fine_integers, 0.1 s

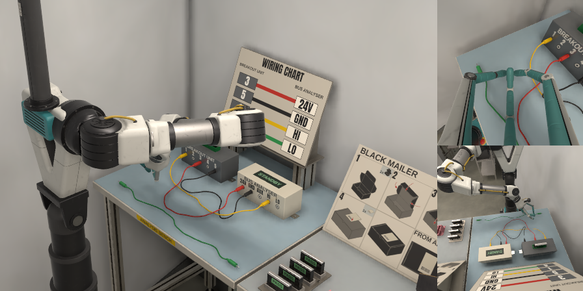R 426 142 923, 34 59 -74, 58 -75 -33, 23, tips 0 -15 199, 13 8 200, 20 -11 176. Camera -711 -1419 2122, 59 64 -49, 74 -67 1
42573,14235,92322,-24377,-6739,-6987,2264,0,-1492,19932,1290,834,19962,1978,-1148,17601

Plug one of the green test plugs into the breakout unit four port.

38749,14745,91375,-22643,-9909,-5825,2256,0,-1496,19936,1250,855,19886,1938,-1112,17666
